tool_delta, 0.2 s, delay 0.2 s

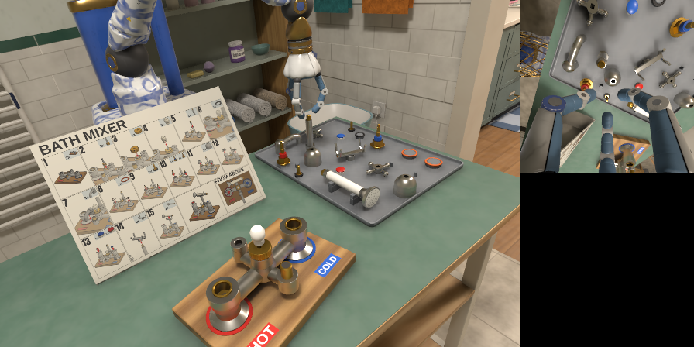R 76 336 849, 1 100 -2, 57 -2 -82, 37, tips 0 -27 147, 23 13 146, -23 14 146. Base. Camera 498, -7 52 85, 99 13 0

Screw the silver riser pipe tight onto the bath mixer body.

R540467515502502480499t500500500i500500500m500500500 B500500500
